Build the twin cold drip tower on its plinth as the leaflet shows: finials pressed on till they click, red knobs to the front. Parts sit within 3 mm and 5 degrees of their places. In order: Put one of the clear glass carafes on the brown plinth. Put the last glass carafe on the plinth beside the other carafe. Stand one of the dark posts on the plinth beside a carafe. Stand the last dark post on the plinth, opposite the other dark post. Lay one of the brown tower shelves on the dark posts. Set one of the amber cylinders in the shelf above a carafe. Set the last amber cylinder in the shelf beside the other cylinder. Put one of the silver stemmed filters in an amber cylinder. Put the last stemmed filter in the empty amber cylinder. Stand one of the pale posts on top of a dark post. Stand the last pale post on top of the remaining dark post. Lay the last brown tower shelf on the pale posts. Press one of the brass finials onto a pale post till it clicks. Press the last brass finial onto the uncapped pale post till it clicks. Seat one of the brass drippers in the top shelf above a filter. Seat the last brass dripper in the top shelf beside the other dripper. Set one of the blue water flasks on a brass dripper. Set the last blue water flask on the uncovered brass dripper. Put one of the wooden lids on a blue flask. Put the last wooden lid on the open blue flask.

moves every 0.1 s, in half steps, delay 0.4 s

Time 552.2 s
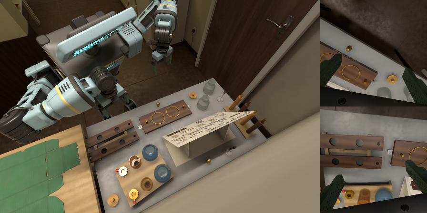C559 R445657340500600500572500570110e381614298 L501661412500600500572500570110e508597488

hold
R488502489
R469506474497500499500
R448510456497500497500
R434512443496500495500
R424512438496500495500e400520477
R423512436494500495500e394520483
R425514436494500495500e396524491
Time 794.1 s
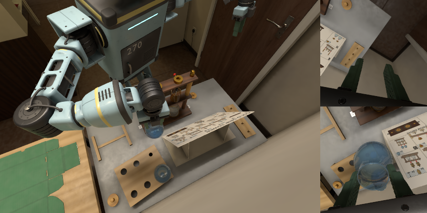C559 R493635313501600499597500526049e417590295 L597614427513598488569500572038e581587505

R527420565502514499500e547428516
R532434580500514500500e559436521
R537450589500514500500e569452524
R541470596500514500500e576462528
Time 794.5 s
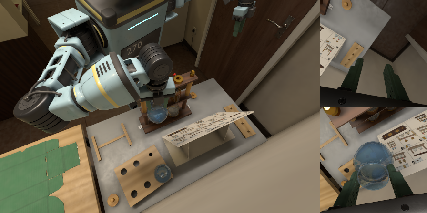C559 R497615323500600499599500517049e426579296 L597614427513598488569500572038e581587505

R541484596500512500500e575468531
R532496582502510499500
R524498562502506499500
R513498534
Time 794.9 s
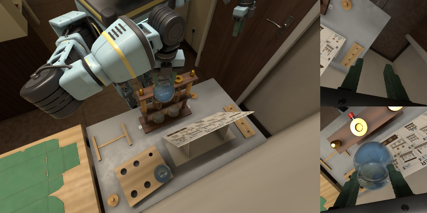C559 R504604342500600499600500506049e440567301 L597614427513598488569500572038e581587505

hold
hold
hold
R477500499500502500500
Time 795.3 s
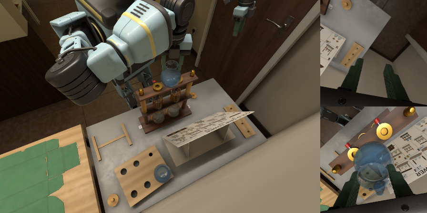C559 R509603355500600499600500501049e451564306 L597614427513598488569500572038e581587505

R454502500
R441504500498500501500
R443508499
R458512499
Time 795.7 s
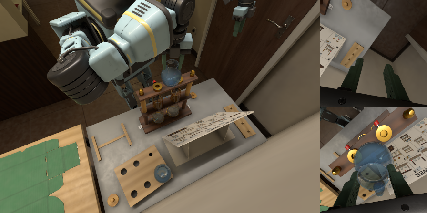C559 R508603355500600500600500501049e450564305 L597614427513598488569500572038e581587505

R475518500
R487520500
R496518501
R500518500
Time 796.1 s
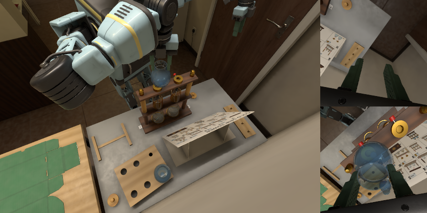C559 R497605355500600499600500501049e442565302 L597614427513598488569500572038e581587505

R500518500
R500510500
R500504500
hold
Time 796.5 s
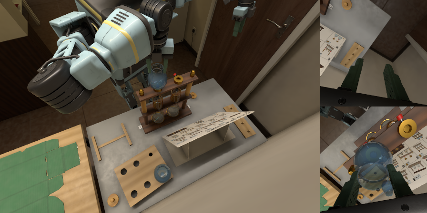C559 R495609355500600499600500501049e441567301 L597614427513598488569500572038e581587505

hold
R499502498500500500517
R500500500
hold
hold
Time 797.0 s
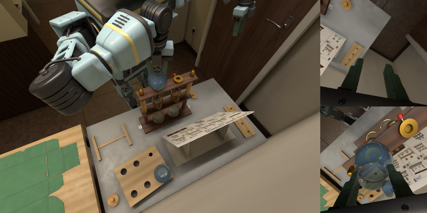C559 R495610355499600499600501501049e441568301 L597614427513598488569500572038e581587505

hold
hold
hold
R499472498e495480506
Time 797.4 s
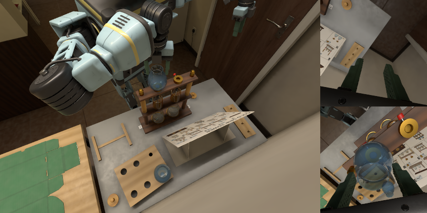C559 R495610355499600499600501501066e441568301 L597614427513598488569500572038e581587505

R501444496e493464511
R502428487500496500500
R503430470500494500508e480464509
R505456436500492500500e456470501
R506486406500490500500e449494491
R507500391500490500500e455506489
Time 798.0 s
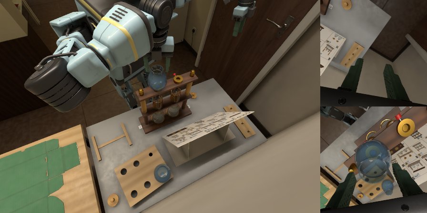C559 R495602354500600499600500501066e440562303 L597614427513598488569500572038e581587505

R508502388500492500500e460504492
R509498390500492500500
R510502394500490500500e479510494
R510510394498490501500e480502498
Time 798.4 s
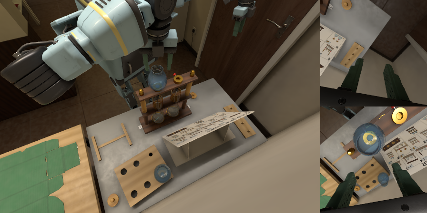C559 R496595339500600499600500508066e431560301 L597615427513598488569500572038e581587505

R510520392497490499500e488510495
R508540401497490499500e497526490
R509556411498490501500e501532489
R507574424500490500500e501534489
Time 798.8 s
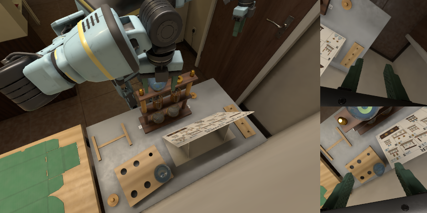C559 R499595316500600500599500515074e425561300 L597614427513598488569500572038e581587505

R506592439500490500500
R504598455497490499500
R503604463497490499500
R504604467500490500500
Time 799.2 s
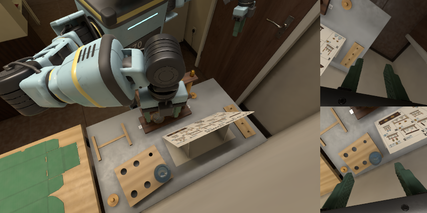C559 R500604295500600500598501522074e425567298 L597614427513598488569500572038e581587505

R504602467500492500500
R502606468500492500500
R502604468499490498500
R502604468499490498500
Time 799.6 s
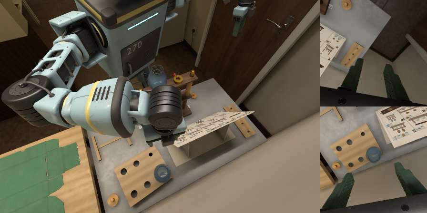C559 R501626286500600499596500529074e425577296 L597614427513598488569500572038e581587505

R502602468500492500500
R502604468500492500500
R503602470498490501500
R502584474498492501500
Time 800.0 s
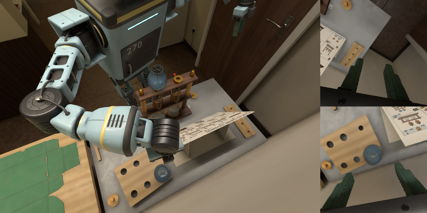C559 R502648279500600500593500536074e427588295 L597614427513598488569500572038e581587505

R502562480499494498500
R501532489
R501510497
hold
